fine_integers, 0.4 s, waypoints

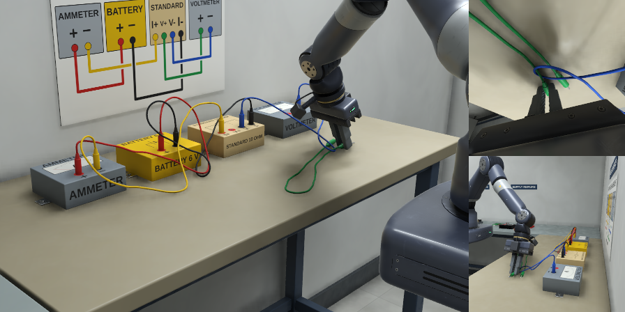R 543 -361 15, -7 -42 -91, 99 -16 0, 10. Camera -202 862 472, 63 -71 -33, -75 -66 1
54254,-36127,1509,21520,18258,-4749,1013

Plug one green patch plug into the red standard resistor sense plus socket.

54785,-35540,6854,23679,17831,-3246,10
